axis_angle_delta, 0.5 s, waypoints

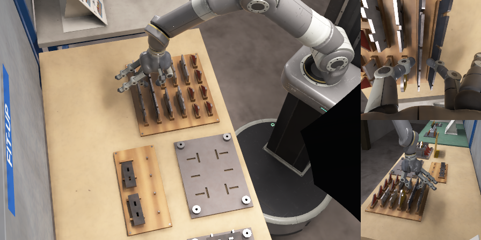R 400 -486 85, 10 -7 -99, 81 -58 12, 27, tips 0 -27 176, 30 125 157, 0 24 178, -30 124 157. Base. Camera 1134 242 1477, -41 -33 -85, -66 75 3

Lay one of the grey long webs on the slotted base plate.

position: -0.1 0.0 -2.7; rotation: -0.91 -0.39 0.14 0.1; gripper: 0.0; thumb: 0.0 1.4 -0.4; index: 0.0 -0.6 0.5; middle: 0.0 -2.0 -0.6; ring: 0.0 -0.6 0.5
base: 0.0 0.0 0.0
